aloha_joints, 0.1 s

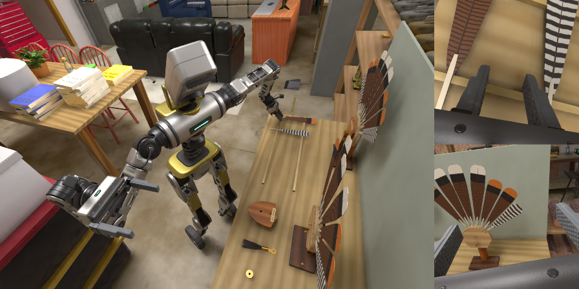R joints 25 54 47 121 -80 83 -10, 367 -360 588, 83 56 -7, 56 -82 11, 110. L joints -28 97 -86 80 -82 -56 36, 63 680 64, 55 27 -79, 49 -87 5, 40. Torso joints 469. Base. Camera 686 -357 1015, -57 42 -71, 67 73 -10
[-0.494, 1.689, -1.496, 1.390, -1.434, -0.973, 0.634, 0.36, 0.441, 0.942, 0.814, 2.111, -1.400, 1.456, -0.173, 1.00, 0.469, 0.000, 0.000, 0.000]

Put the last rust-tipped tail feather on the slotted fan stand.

[-0.540, 1.654, -1.512, 1.199, -1.618, -0.913, 0.849, 0.36, 0.441, 0.942, 0.814, 2.111, -1.401, 1.456, -0.173, 1.00, 0.469, 0.000, 0.000, 0.000]
